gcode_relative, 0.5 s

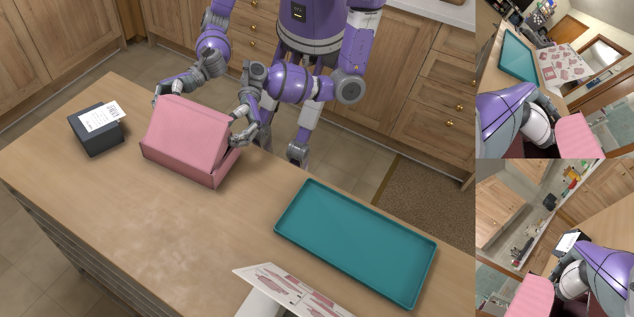R 559 -128 112, 90 43 -11, 41 -90 -14, 0, tips 15 39 125, 21 54 125, 4 56 126, -12 55 120. L 533 80 112, 97 -21 -11, -19 -97 15, 15, tips 14 -32 125, 22 -62 125, 4 -63 126, -12 -60 121. Base. Camera 1065 487 864, -50 -36 -79, -58 82 0

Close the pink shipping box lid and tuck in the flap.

T1 G91 G1 X-0.1 Y-1.1 Z-0.9 A-2.6 B0.1 C-3.8 S0.0
T1 M100 (thumb) 0.9 -0.3 -0.1
T1 M100 (index) 0.6 1.1 0.8
T1 M100 (ring) 0.0 2.3 1.0
T2 G91 G1 X-38.0 Y9.6 Z1.0 A3.9 B3.5 C4.0 S16.2
T2 M100 (index) 0.3 1.3 -0.2
T2 M100 (middle) -1.0 -0.1 -1.0
T2 M100 (ring) 0.0 -0.6 0.9
